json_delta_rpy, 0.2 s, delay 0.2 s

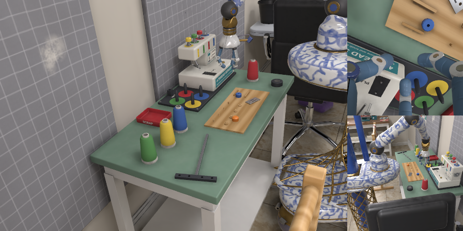R 478 116 890, 0 0 -100, 5 100 0, 38, tips 0 -27 146, 24 14 146, -23 14 146. Base. Camera -97 1457 1470, 49 -71 -50, -85 -52 -10

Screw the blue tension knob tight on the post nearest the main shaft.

{"arm": {"position": {"x": -17.2, "y": 9.1, "z": -23.6}, "rotation": {"roll": 0.5, "pitch": -0.1, "yaw": 3.8}}}
